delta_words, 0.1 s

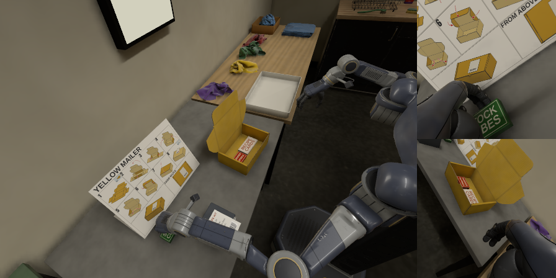R 461 649 805, 0 100 0, -100 0 0, 67, tips 16 6 124, 24 87 125, 7 87 125, -10 40 66, -22 39 59. L -217 817 290, 0 100 0, 89 0 -46, 58, tips 15 -9 125, 24 -82 126, 7 -82 126, -10 -41 66, -22 -39 60. Base. Camera 834, -6 72 69, 100 8 0

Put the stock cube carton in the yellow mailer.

R tipaway 0 open 1t500499500m500500500l500500500 L close 14t500491500i500507500m500506500r500500499l500500500 B500500500
